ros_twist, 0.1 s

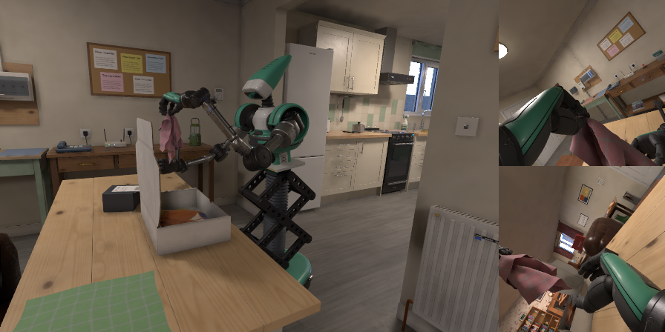R 587 5 947, 2 97 26, 100 -2 -1, 42, tips 15 18 124, 21 75 125, 4 75 125, -12 76 122, -27 78 109. L 593 83 1171, 29 -64 -71, -30 65 -70, 0, tips 13 -42 124, 22 -49 125, 3 -49 126, -13 -47 122, -27 -49 110. Base. Camera 837 1292 1205, -46 -87 -21, -89 46 3

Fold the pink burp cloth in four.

right_twist: {linear: {x: 0.000, y: 0.000, z: 0.000}, angular: {x: 0.00, y: 0.00, z: 0.00}}
right_gripper: {position: 0.041}
right_thumb: {thumb_x: 0.000, thumb_y: 0.000, thumb_z: 0.000}
right_index: {index_x: 0.000, index_y: 0.000, index_z: 0.000}
right_middle: {middle_x: 0.000, middle_y: 0.000, middle_z: 0.000}
right_ring: {ring_x: 0.000, ring_y: 0.000, ring_z: 0.000}
right_little: {little_x: 0.000, little_y: 0.000, little_z: 0.000}
left_twist: {linear: {x: 0.000, y: 0.000, z: 0.000}, angular: {x: 0.00, y: 0.00, z: 0.00}}
left_gripper: {position: 0.000}
left_thumb: {thumb_x: 0.000, thumb_y: 0.000, thumb_z: 0.000}
left_index: {index_x: 0.000, index_y: 0.000, index_z: 0.000}
left_middle: {middle_x: 0.000, middle_y: 0.000, middle_z: 0.000}
left_ring: {ring_x: 0.000, ring_y: 0.000, ring_z: 0.000}
left_little: {little_x: 0.000, little_y: 0.000, little_z: 0.000}
cmd_vel: {linear: {x: 0.000, y: 0.000}, angular: {z: 0.00}}
